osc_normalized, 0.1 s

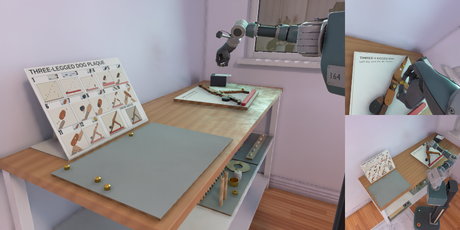R 87 -754 189, 1 0 -100, 14 -99 0, 3, tips 18 33 106, 19 59 108, 7 45 65, -10 42 58, -22 41 52. Base. Camera 702 527 368, -25 -92 -31, -97 26 0

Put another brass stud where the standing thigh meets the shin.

[-0.126, -0.117, -0.035, -0.004, 0.003, -0.020, 0.99, 0.000, 0.000, 0.000, 0.000, 0.000, 0.000, 0.000, 0.000, 0.000, 0.000, 0.000, 0.000, 0.000, 0.000, 0.000, 0.000, 0.000, 0.000]
